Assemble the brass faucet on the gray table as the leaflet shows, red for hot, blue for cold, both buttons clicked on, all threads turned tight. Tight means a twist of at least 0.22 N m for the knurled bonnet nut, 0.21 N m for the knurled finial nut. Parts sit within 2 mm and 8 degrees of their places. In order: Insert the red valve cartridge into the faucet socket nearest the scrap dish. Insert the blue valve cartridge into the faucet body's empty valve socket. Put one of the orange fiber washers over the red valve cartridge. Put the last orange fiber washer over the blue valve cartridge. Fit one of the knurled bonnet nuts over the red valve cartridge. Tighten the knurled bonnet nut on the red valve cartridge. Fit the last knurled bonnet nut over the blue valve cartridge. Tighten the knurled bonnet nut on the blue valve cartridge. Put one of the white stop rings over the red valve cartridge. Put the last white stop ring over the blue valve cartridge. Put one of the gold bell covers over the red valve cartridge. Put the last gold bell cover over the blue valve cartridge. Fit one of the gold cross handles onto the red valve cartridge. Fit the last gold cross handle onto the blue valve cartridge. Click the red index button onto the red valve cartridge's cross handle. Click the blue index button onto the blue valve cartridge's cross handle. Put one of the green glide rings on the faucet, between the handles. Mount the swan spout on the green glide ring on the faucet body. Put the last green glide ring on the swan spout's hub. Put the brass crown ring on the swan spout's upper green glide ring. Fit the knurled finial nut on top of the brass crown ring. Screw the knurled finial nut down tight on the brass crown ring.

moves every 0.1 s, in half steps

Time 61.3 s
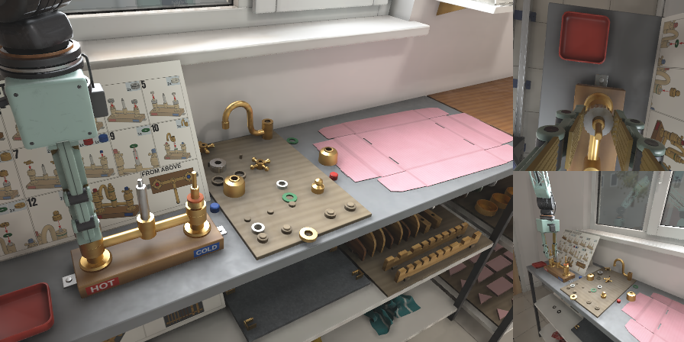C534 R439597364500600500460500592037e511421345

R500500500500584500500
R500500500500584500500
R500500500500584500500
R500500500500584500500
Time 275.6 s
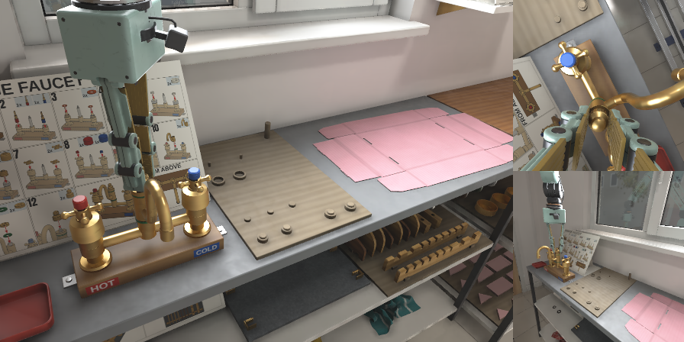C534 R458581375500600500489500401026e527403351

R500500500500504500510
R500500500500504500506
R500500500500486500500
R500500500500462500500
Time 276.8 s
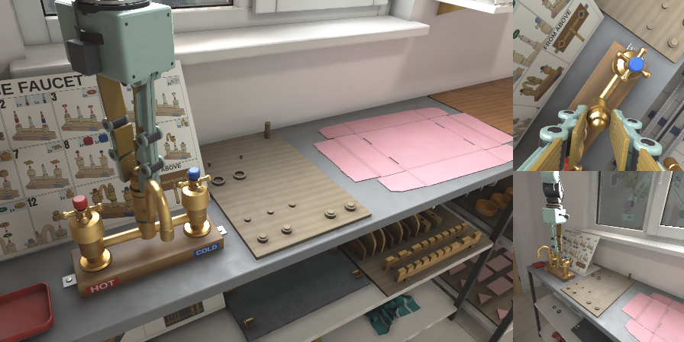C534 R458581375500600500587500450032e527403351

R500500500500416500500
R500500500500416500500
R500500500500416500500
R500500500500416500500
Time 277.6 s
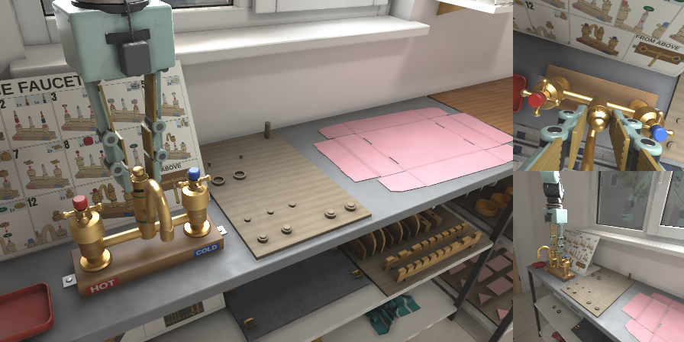C534 R458581375500600500575500566032e527403351

R500500500500416500500
R500502500500416500500
R500500500500416500500
R500500500500416500500
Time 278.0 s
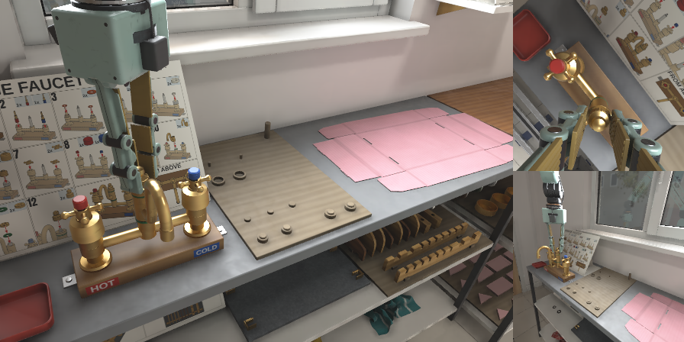C534 R458581375500600500522500597032e527403351

R500500500500418500500
R500500500500418500500
R500500500500416500500
R500500500500416500500
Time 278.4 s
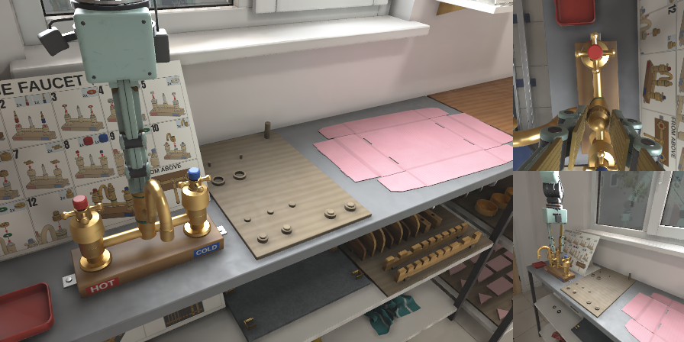C534 R458581375500600500462500592032e527403351

R500500500500416500500
R500500500500416500500
R500500500500416500500
R500500500500416500500
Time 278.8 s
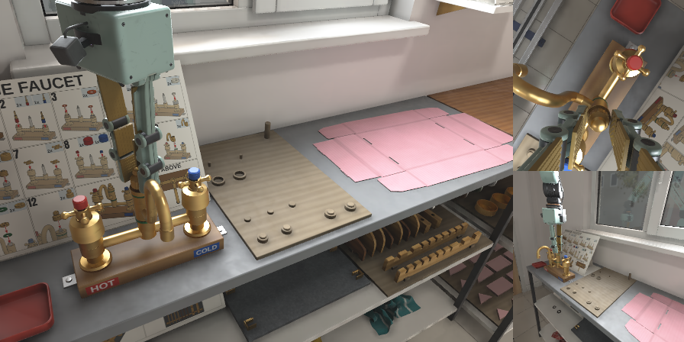C534 R458581375500600500415500553032e527403351

R500500500500416500500
R500500500500418500500
R500500500500418500500
R500500500500416500500
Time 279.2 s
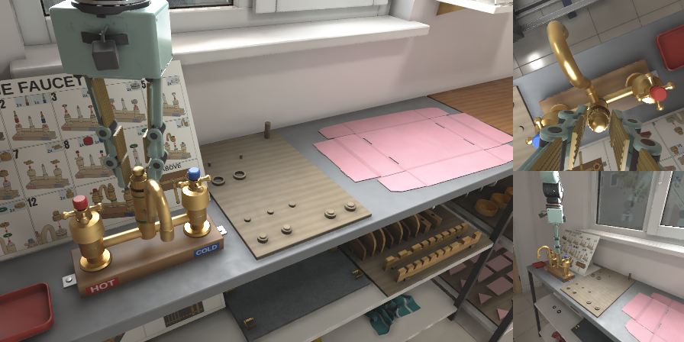C534 R458581375500600500400500494032e527403351

R500500500500416500500
R500500500500416500500
R500500500500418500500
R500500500500432500500
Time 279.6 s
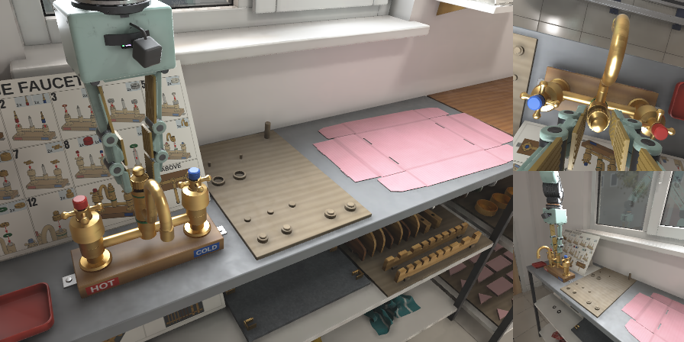C534 R458581375500600501422500437032e527403351

R500500500500448500486
R500500500500470500500
hold
R500500500500516500500
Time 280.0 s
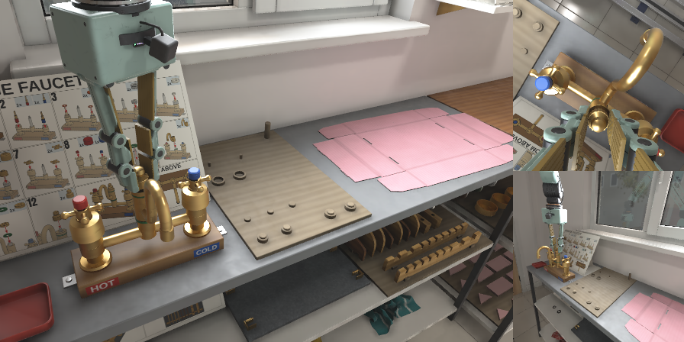C534 R458581375500600501440500420026e527403351

R500500500500540500500
R500500500499562501500
R500500500499576501500
R500500500500582500490
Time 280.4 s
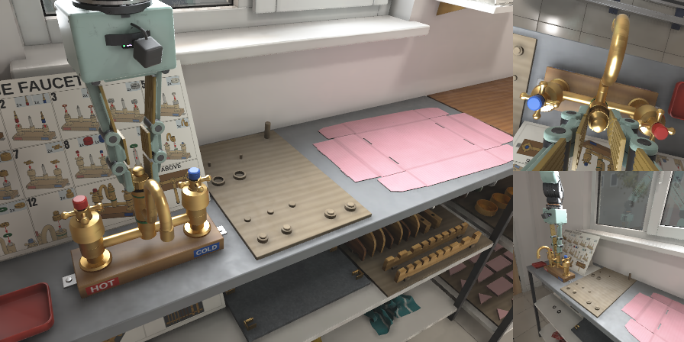C534 R458581375500600500413500450026e527403351

R500500500500584500500
R500500500500584500500
R500500500500584500500
R500500500500582500500
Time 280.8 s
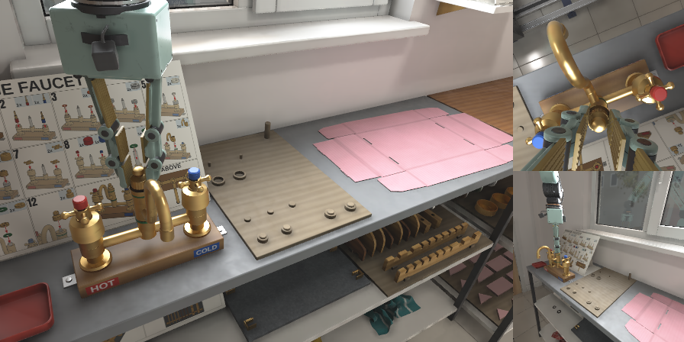C534 R458581375500600501400500510026e527403351

R500500500500582500500
R500500500500584500500
R500500500499584501500
R500500500499584501500
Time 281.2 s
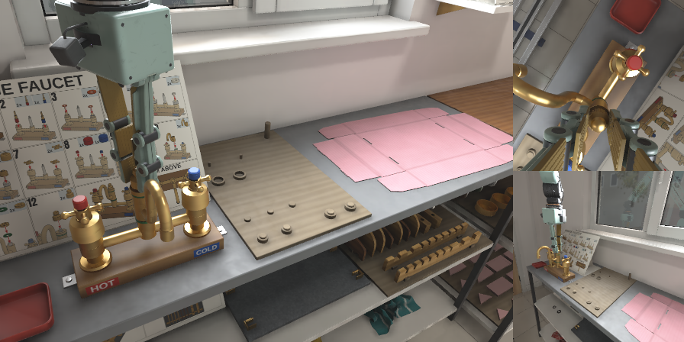C534 R458581375500600500424500565026e527403351

R500500500500582500500
R500500500501582499500
R500500500500584500500
R500500500499584501500
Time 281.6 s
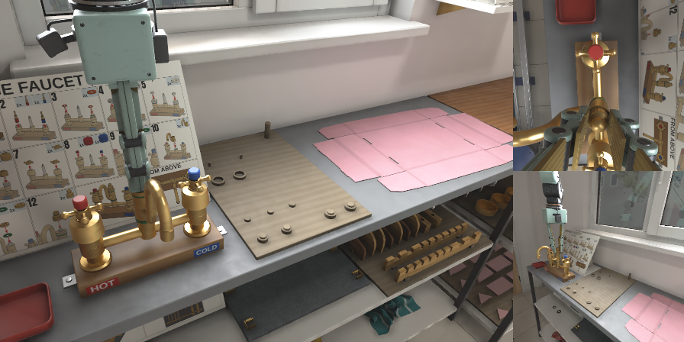C534 R458581375501600501476500597026e526403351

R500500500499584501500
R500500500500584500500
R500500500499584499500
R500500500499582499500
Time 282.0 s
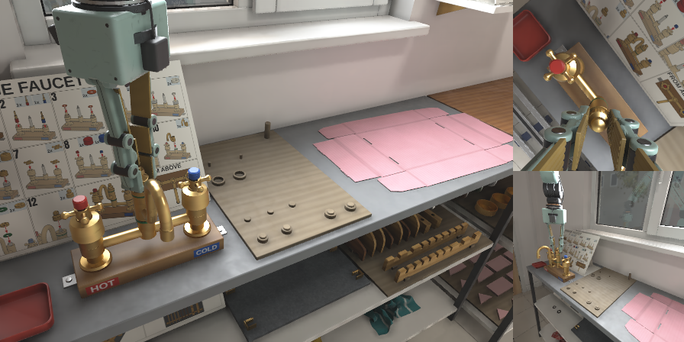C534 R458581375500600500537500593026e527403351

R500500500500582500500
R501500499501584501500
R501500499500584500500
R500500500499584499500
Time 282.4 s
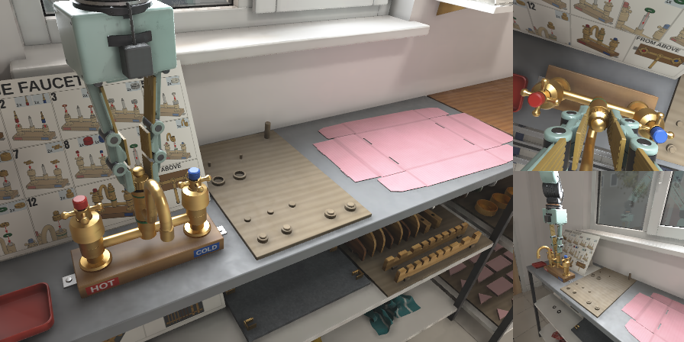C534 R458581375500600501584500555026e527403351

R500500500499582499500
R500500500500584500500
R500500500500584500500
R500500500500584500500
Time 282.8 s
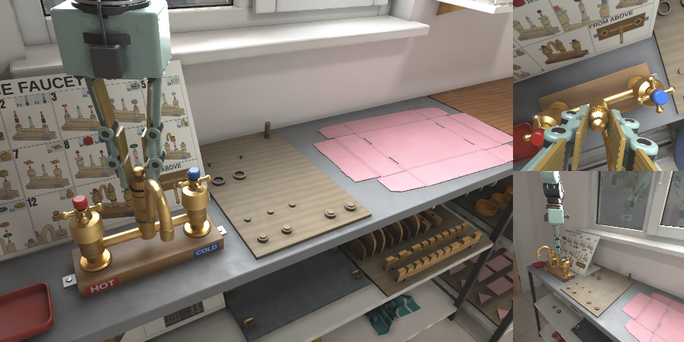C534 R458581375500600500600500496026e527404351

R500500500500582500500
R500500500500582500500
R500500500500582500500
R500500500500584500500
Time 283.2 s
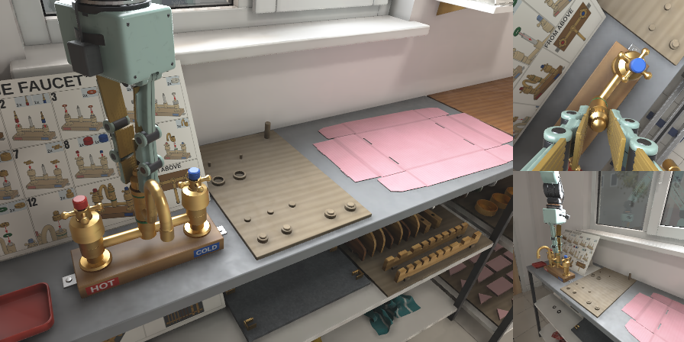C534 R458581375500600500580500440026e527404352

R500500500500584500500
R500500500500584500500
R500500500500582500500
R500500500500580500500
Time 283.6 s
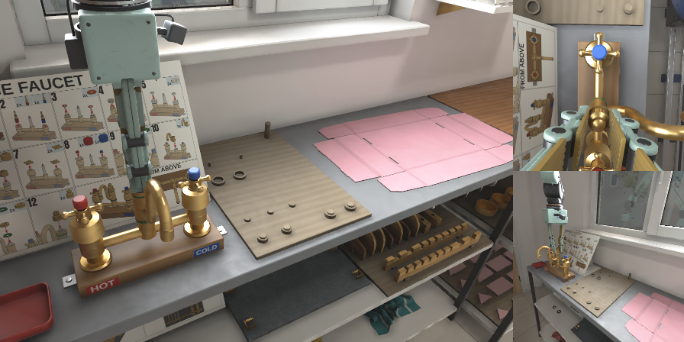C534 R458581375500600500530500405026e527403352

R500500500500570500500
R500500500500554500500
R500500500500532500500
hold
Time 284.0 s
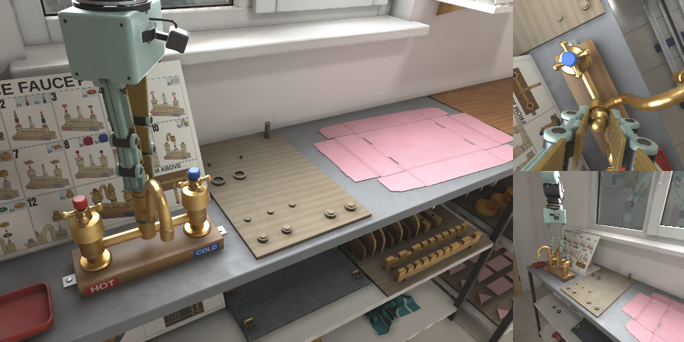C534 R458581375500600500490500401026e527403352

hold
R500500500500504500510
R500500500500504500506
R500500500500486500500
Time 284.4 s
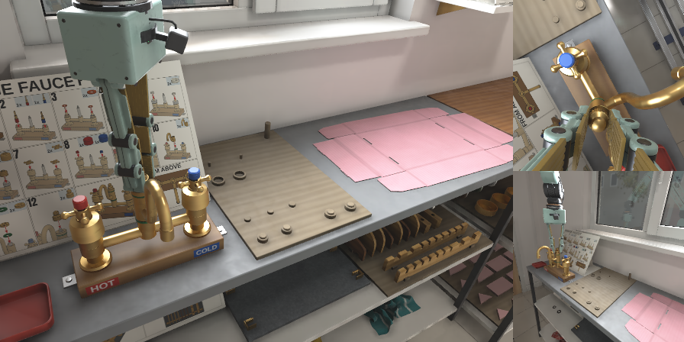C534 R458581375500600500487500401027e527403352

R500500500500462500500
R500500500500438500500
R500500500500422500500
R500500500500416500500
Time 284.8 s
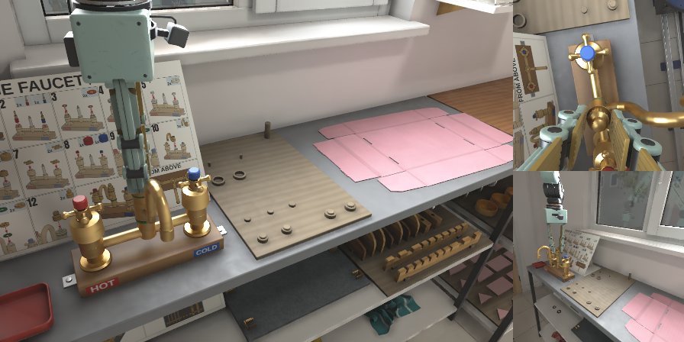C534 R458581375500600500528500404032e527403352

R500500500500418500500
R500500500500416500500
R500500500500416500500
R500500500500416500500
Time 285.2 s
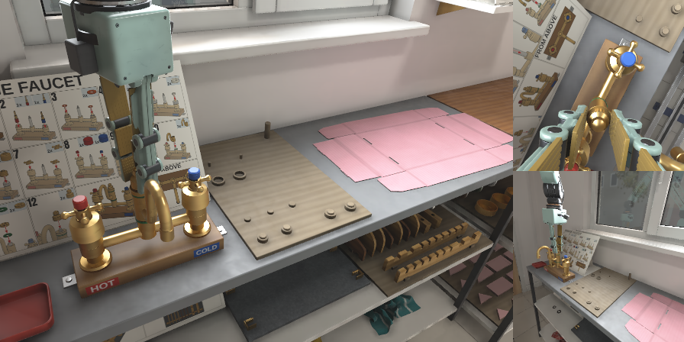C534 R458581375500600500578500438032e527403351

R500500500500416500500
R500500500500416500500
R500500500500418500500
R500500500500418500500
